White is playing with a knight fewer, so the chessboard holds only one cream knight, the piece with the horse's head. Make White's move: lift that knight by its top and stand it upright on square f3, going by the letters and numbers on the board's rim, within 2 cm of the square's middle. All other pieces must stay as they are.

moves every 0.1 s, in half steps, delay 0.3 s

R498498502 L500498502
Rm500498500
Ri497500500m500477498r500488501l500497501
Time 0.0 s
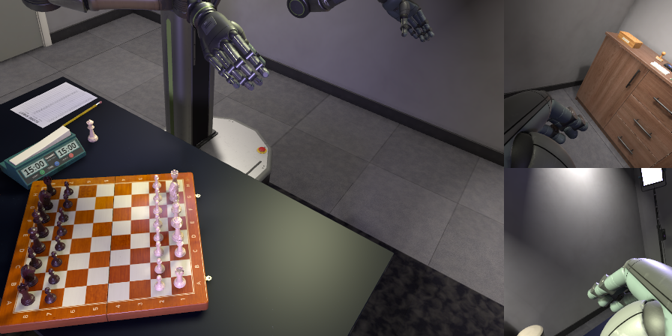C541 R513620473577560479497470405114t518487647i525624648m505625649r485625645l467623622e387595508 L657658625530557423414482453114t518513647i525376648m505376649r485375645l467377622e564668704

Ri495500500m500448482r500451492l502474508
R499496504i494500499m502435454r502430465l507437495 L499500504
Rm503452449r503439437l509428462
Rm502479463r503471444l505454445
Ri499504499l502486455
R500498502m500498492l500500480
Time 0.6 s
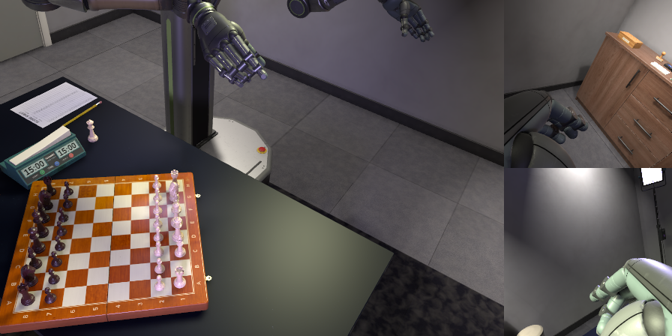C541 R513620473577560479497470405087t518487647i520621649m506562618r486563624l471576627e387595508 L657658625530557424414482453114t518513647i525376648m505376649r485375645l467377622e564668704

Ri499500500m500500494r500500497l501500494
R498502500499498504500t500503501i500494501l501500497
R495510497495496509500t500507501i500490501
R488522492493494517500t500510501i500490500
R484534489490492524500t500511500i500490499
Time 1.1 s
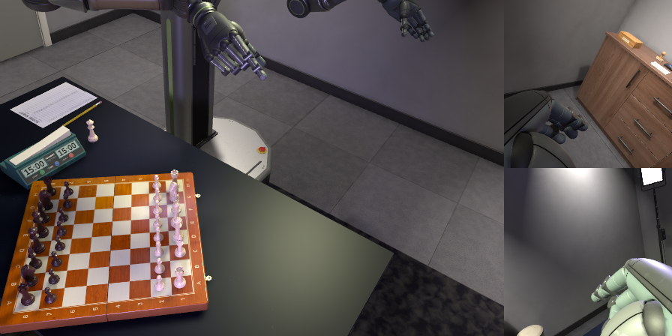C541 R513620473577560479497470405082t518487647i518622648m507551589r488548579l474546572e387595508 L657658625530557424414482453114t518513647i525376648m505376649r485375645l467377622e564668704

R479542485487490533500t500511500i500490500
R475548482486488537500t500511500i500490500
R470552479485486539500t500511500i500489500
R468554479485484541500t500511500i500489500
R464552478485482541500t500511500i500489500
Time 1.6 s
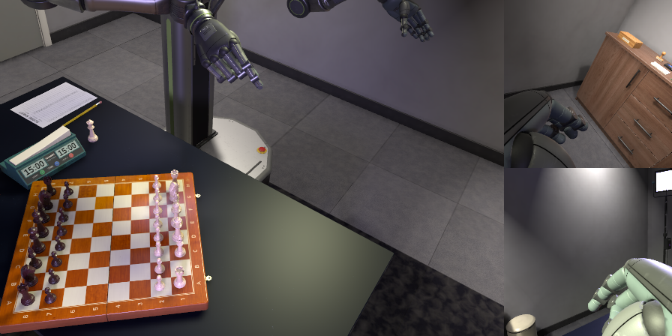C541 R510627471568570479507465407058t518502648i518605649m507552588r488547578l475546571e386594508 L657658625530557424414482453114t518513647i525376648m505376649r485375645l467377622e564668704

R462552478485482541500t500510500i500489500
R460550479485482539500t500510500i500489500
R458550479485482539500t500510500i500495500
R456548479485480539500t500509500i500496500
R453546478487480539500t500504499i500494499
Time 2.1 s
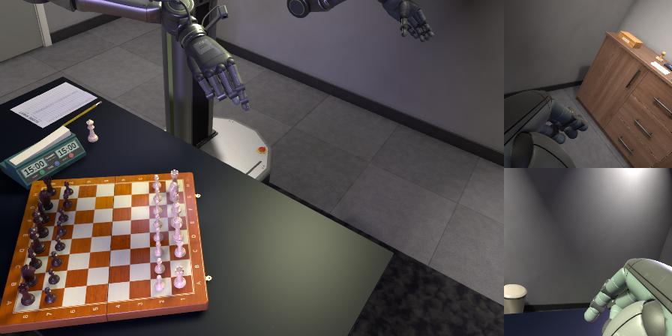C541 R502639465548585477529460413033t518519648i518588649m507552588r488547578l475546571e384591509 L657658625530557424414482453114t518513647i525376648m505376649r485375645l467377622e564668704

R451544478487480539500t501516496i502480495m500500497r500501497l500501498
R449542476487478539500t500501500i500499500m500500501r500501500l500501500
R447542477487478539500t500507499i500496499m501500500l500500499
R447540475485476539500t499494502i498510503m500500502r500500502l500499501
R445538477486476537500
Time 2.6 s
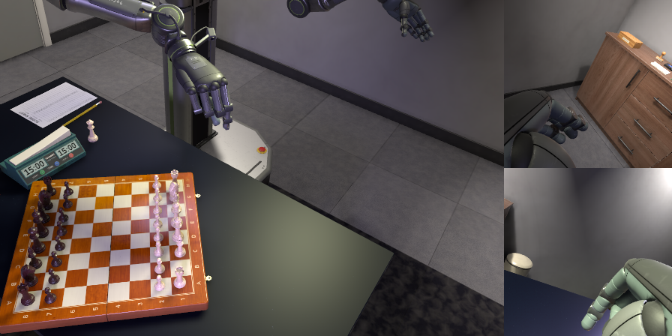C541 R493649460529592473550462422016t518530647i519577648m507552588r488548578l475546570e382589510 L657658625530557424414482453114t518513647i525376648m505376649r485375645l467377622e564668704

R443536476486476537500
R441534476486476537500
R439532476486476537500
R443528477485476533500
R450522478487478529500
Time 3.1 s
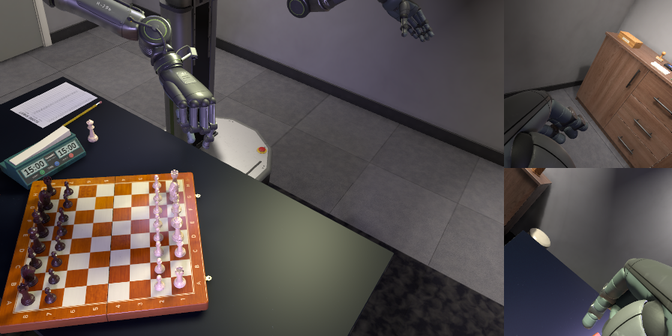C541 R480659454507594466573472438018t518530648i518581650m507552588r488548579l474546571e380585511 L657658625530557424414482453114t518513647i525376648m505376649r485375645l467377622e564668704

R459518485490484522500
R467512487493488517500
R481506493496492511500
hold
hold
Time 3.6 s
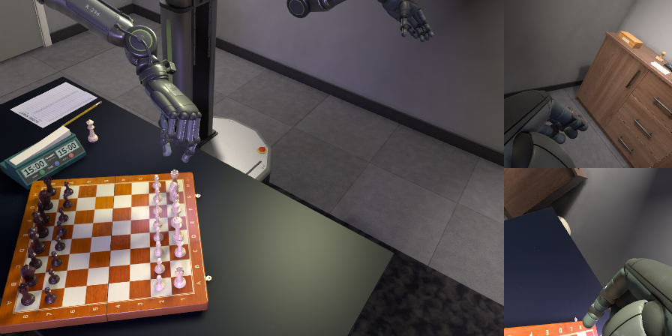C541 R469665448493590457586484452019t518530648i518581650m507552588r488548579l474546571e379582512 L657658625530557424414482453114t518513647i525376648m505376649r485375645l467377622e564668704

hold
hold
hold
R499496504
R497494507
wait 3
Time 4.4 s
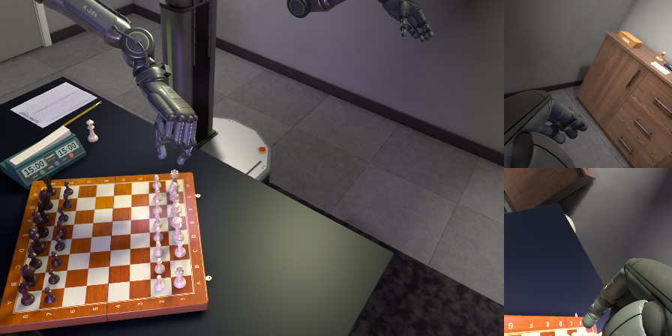C541 R467665447491589456588487455019t518530648i518581650m507552588r488548579l474546571e378582512 L657658625530557424414482453114t518513647i525376648m505376649r485375645l467377622e564668704

hold
R502512500499502504500t500505500i500496500
R506530497497502507500t501506499i501494499
R506556497497504509500t501518496i502482495m500500497r500500498l501501498
R508572499496506511500t500502500i500498500m500501500r500499500l501500500
R506574501496506511500t500506498i500493498m500500499r500500499l501500500
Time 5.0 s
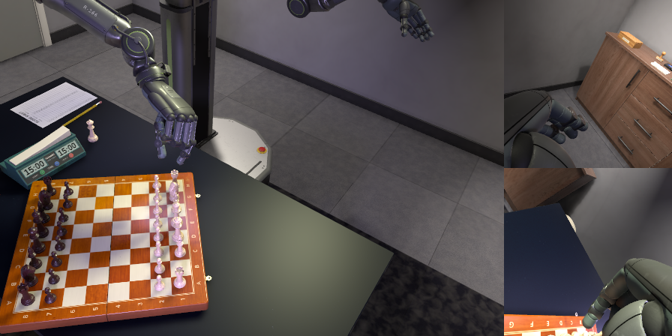C541 R467666448490589455588488454016t518532648i518579650m507552588r488548579l474546571e378582512 L657658625530557424414482453114t518513647i525376648m505376649r485375645l467377622e564668704

R505564505496504511500t501514495i502486495m500500497r500501497l500501498
R503550504t500496501i499504501m500500501r500500501l500500501 L500498502
R501540504
R501532504i498513504r500500502l500500502
R498526502500502500500l500500501
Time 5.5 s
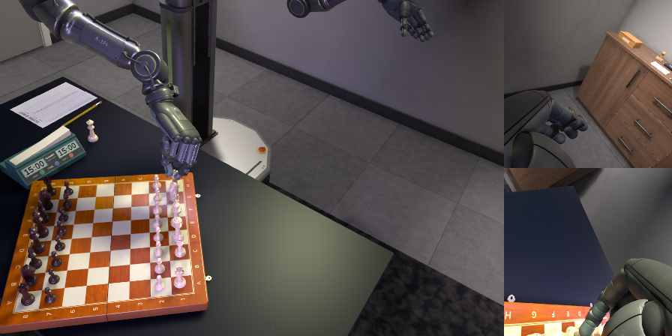C541 R468680447481587454587493452000t519547644i520562645m507552585r488548576l475547569e381608519 L657658625530557424414482453114t518513647i525376648m505376649r485375645l467377622e564668704

R498518502
R498512502
R500506502
hold
hold
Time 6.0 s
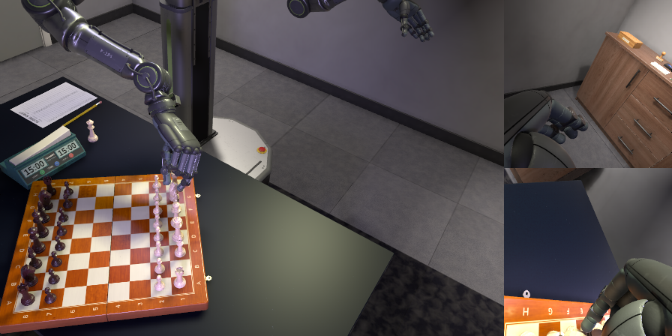C541 R468687447480586454587494451010t518536648i518575649m507552588r488548578l474546571e384617523 L657658625530557424414482452114t518513647i525376648m505376649r485375645l467377622e564668704

hold
Rt500501500i500498500
Rt500504500i500495500
hold
R498498502t500504500i501494500
Rt500504500i501494500
Ri501495500
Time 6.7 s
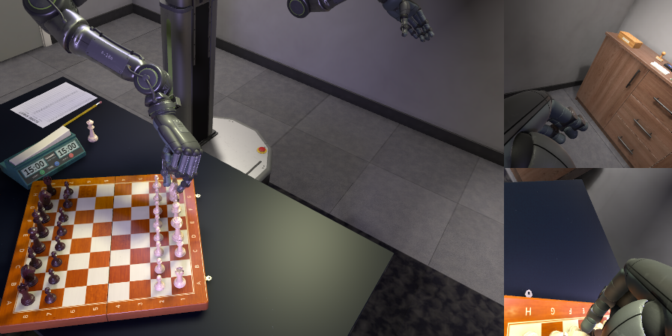C541 R468687447480586454587494451008t518537648i518573649m507552588r488548578l474546571e384618524 L657658625530557424414482453114t518513647i525376648m505376649r485375645l467377622e564668704

Rt500499500i500498499
Rt500504499i500495498m500500499r500500499l501500499
Rt501508498i501491497m500500496r500500496l501500497
Rt501511497i501490497
R501496504m500500496r500500496l501501497
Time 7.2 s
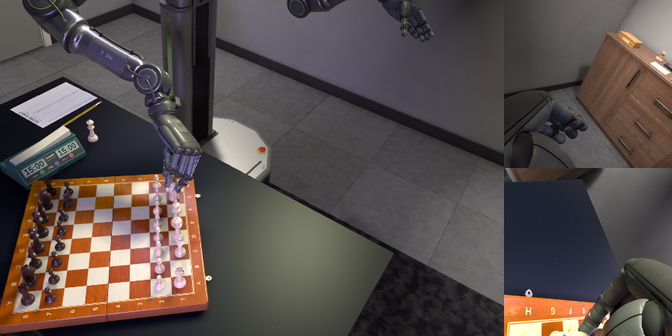C541 R468688447480586454587493451002t518540648i519568650m507552588r488548578l474546571e384618524 L657658625530557424414482453114t518513647i525376648m505376649r485375645l467377622e564668704

R501490504t501512497i502490497m500500496r500500497l501501497
R501480504m500500496r500500497l501501497
R498466502m500500496r500500497l500500497
R498454502m500500496r500501497l500500497
R496444501
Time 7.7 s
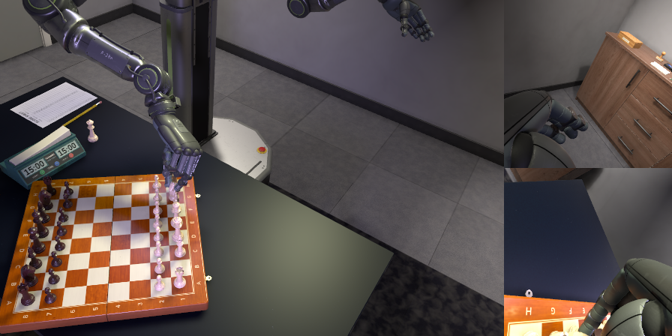C541 R468687447480586454587493451001t518541648i519566649m507552583r488548574l475547567e384618524 L657658625530557424414482453114t518513647i525376648m505376649r485375645l467377622e564668704

R494440499i501489496m500500497r500501497l500501497
R489448494t502510497m500500497
R484460491
R486476492m500501498r499501498l500501499
hold
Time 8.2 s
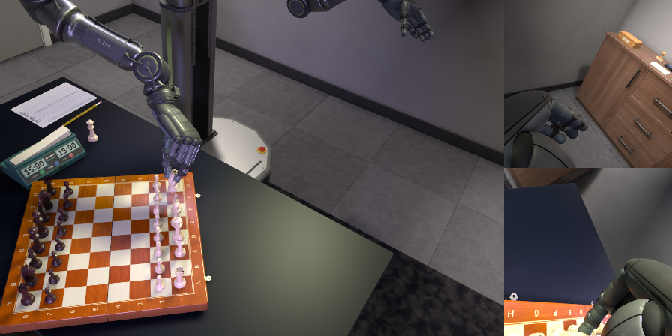C541 R468679447480586454587493451000t518542648i519567650m508553578r489549570l475548563e381608519 L657658625530557424414482453114t518513647i525376648m505376649r485375645l467377622e564668704

hold
Rr500502499
hold
hold
R489496494
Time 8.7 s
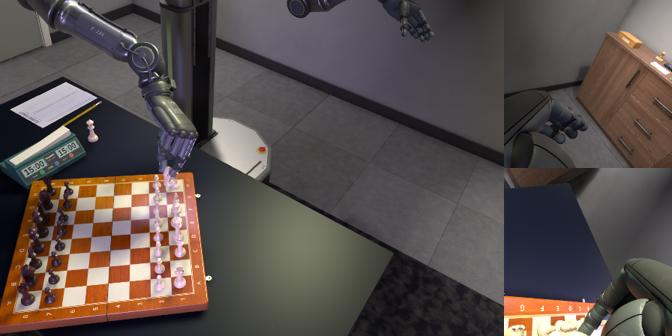C541 R466674445480586454587494451001t518541648i519566649m508554575r488551566l474549561e380599516 L657658625530557424414482453114t518513647i525376648m505376649r485375645l467377622e564668704

R475496484
R456494471
R442496461
R435504455
R435514455500498498500
R447530465
R463542476
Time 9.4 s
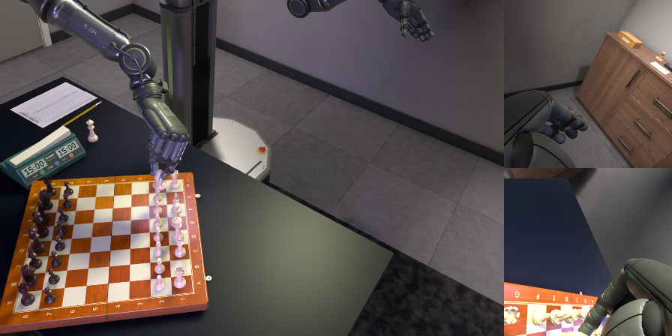C541 R460674441480586454587494451001t518541648i519566649m508554575r488551566l474549561e379593515 L657658625530557424414482453114t518513647i525376648m505376649r485375645l467377622e564668704

R480550487
R489548496
R496540501
R498532502
R500520502
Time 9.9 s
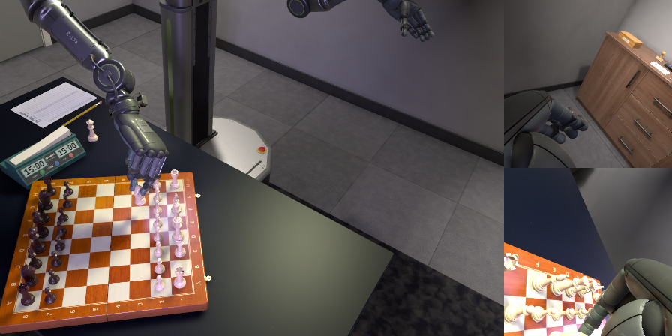C541 R450680433482587454587493452001t518541648i519566649m508554575r488551566l474549561e378596517 L657658625530557424414482453114t518513647i525376648m505376649r485375645l467377622e564668704

R501512504
hold
hold
R498498502
hold
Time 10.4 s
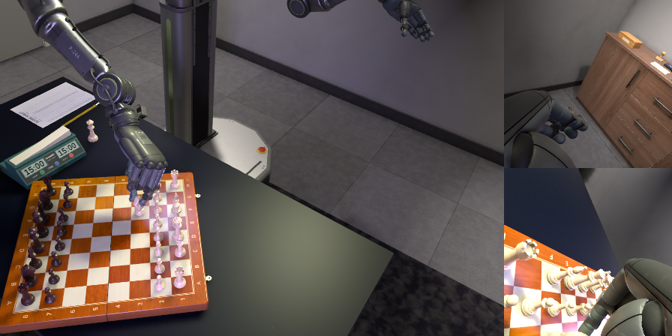C541 R450687433482587454587493452001t518541648i519566649m508554575r488551566l474549561e379604520 L657658625530557424414482453114t518513647i525376648m505376649r485375645l467377622e564668704

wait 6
R498500502t501506498i501495498
Rt500499500i500499500
Ri500501500
Rt500499500
Rt500499500i500501500
R500496502i500501500
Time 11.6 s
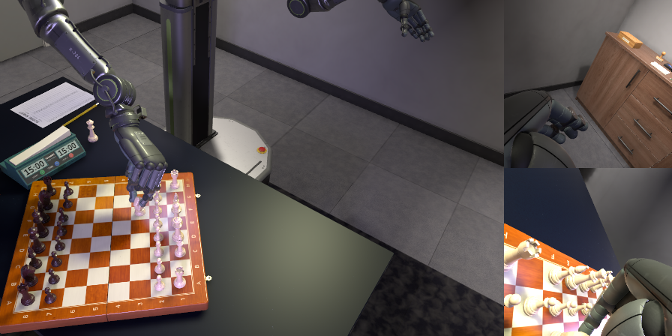C541 R450688433481587454587493452003t518540648i519567650m508554575r488551566l474549561e379605520 L657658625530557424414482453114t518513647i525376648m505376649r485375645l467377622e564668704

Rt500495500i499506500m500500501r500500501
Rt501493500i499510500m500501504r500499502l501498503
Rm500498508r500497507l501498506
Rt500498500m500499505r500498505l500499505
Rm500498507r500498508l500499503
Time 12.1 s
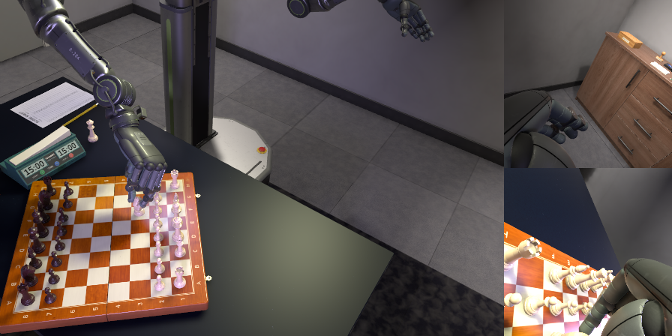C541 R450688433481587454587493452008t518537648i519571649m508554576r488551567l474549561e379605520 L657658625530557424414482453114t518513647i525376648m505376649r485375645l467377622e564668704

Rm500499506l500500502
R498492502m500499505r500499505
R498484502l501500502
R498468502m500501501l500500502
R500452502l500500502
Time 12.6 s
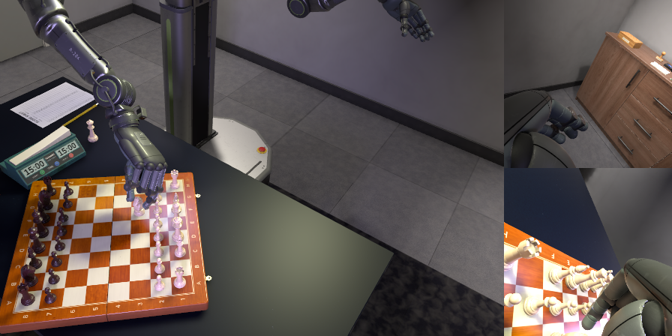C541 R450688433482587454587493452014t518533648i518578650m508551586r488548577l474547567e379605520 L657658625530557424414482453114t518513647i525376648m505376649r485375645l467377622e564668704

R503432506l500500502
R508414513
R521408529
R541410548
R553426562
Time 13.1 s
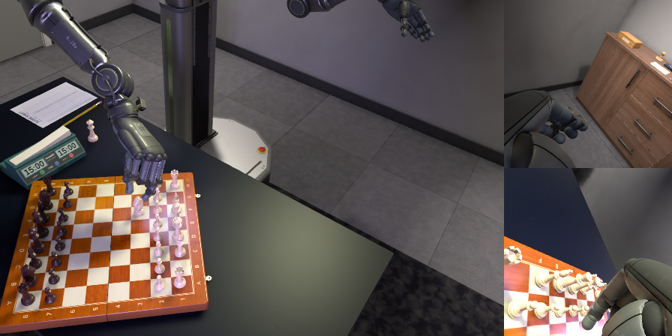C541 R450680433482587454587493452014t518533648i518578650m508552588r488548578l474547570e378597517 L657658625530557424414482453114t518513647i525376648m505376649r485375645l467377622e564668704

R558442567
R552460562
R544472553 L498498502
R531482537
hold
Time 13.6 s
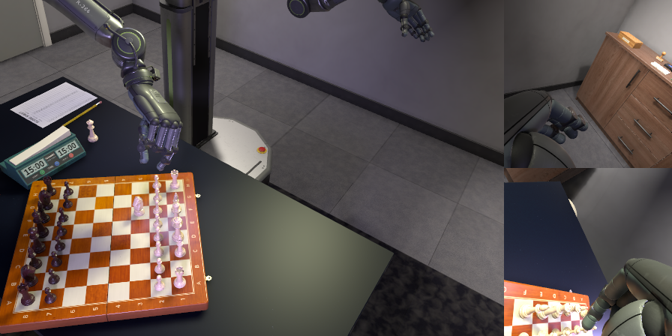C541 R459664443482587453587493452014t518533648i518578650m508552588r488548578l474547570e378575511 L657658625530557424414482452114t518513647i525376648m505376649r485375645l467377622e564668704

R506494511
hold
hold
hold
hold
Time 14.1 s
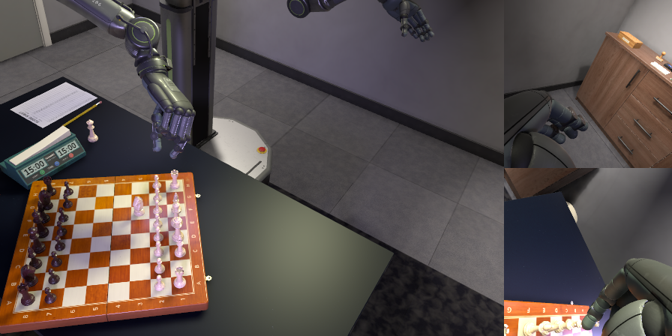C541 R464662449481587454587493452014t518533648i518578650m508552588r488548578l474547570e379575510 L657658625530557424414482453114t518513647i525376648m505376649r485375645l467377622e564668704

hold
hold
hold
hold
hold
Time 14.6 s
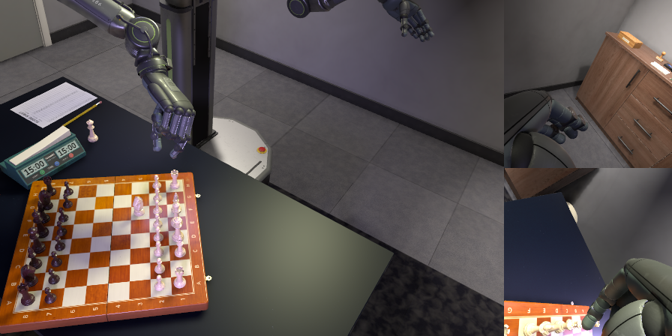C541 R464662449481587454587493452014t518533648i518578650m508552588r488548578l474547570e379575510 L657658625530557424414482453114t518513647i525376648m505376649r485375645l467377622e564668704

hold
hold
hold
hold
hold
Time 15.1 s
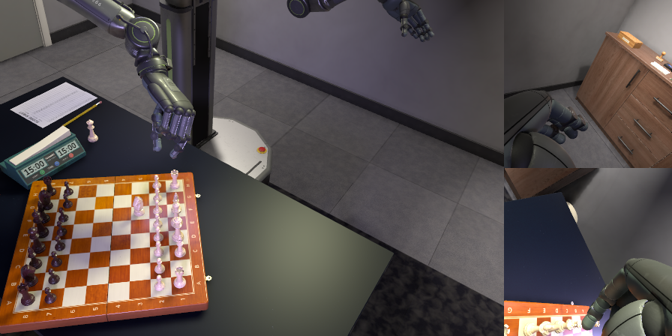C541 R464662449481587454587493452014t518533648i518578650m508552588r488548578l474547570e379575510 L657658625530557424414482453114t518513647i525376648m505376649r485375645l467377622e564668704

done
